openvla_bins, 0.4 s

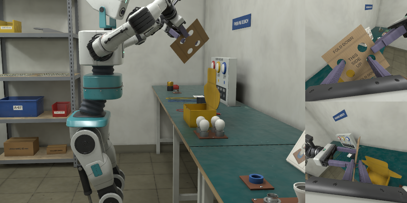R 164 -350 1708, 46 38 80, 54 59 -60, 19. L 196 -325 1783, 54 59 -59, -74 1 -67, 91. Base. Camera 393, 0 -99 -15

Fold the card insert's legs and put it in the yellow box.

129 129 130 128 126 128 0 128 128 128 128 128 128 173 128 128 128
